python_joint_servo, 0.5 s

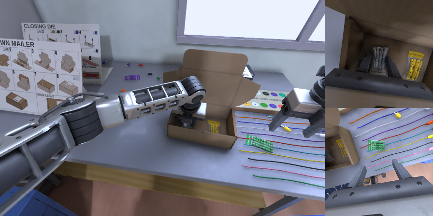R joints 114 75 -113 120 89 -83 56, 390 -328 151, 13 -3 -99, -21 -98 0, 74. L joints 68 -3 -81 64 51 -78 54, 526 -77 19, 30 -6 -95, -21 -98 0, 42. Torso joints 347. Base. Head 2 43. Camera 123 4 466, 73 3 -68, 4 -100 0
right.servo_j([1.982, 1.312, -1.972, 2.092, 1.546, -1.440, 0.978])
right.gripper.move(0.074)
left.servo_j([1.182, -0.046, -1.410, 1.115, 0.892, -1.369, 0.950])
left.gripper.move(0.042)
torso.move(0.347)
base.move(0.000, 0.000, 0.000)
head.move(0.044, 0.752)

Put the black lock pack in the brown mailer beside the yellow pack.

left.servo_j([1.262, -0.053, -1.346, 1.170, 0.936, -1.485, 0.958])
left.gripper.move(0.074)
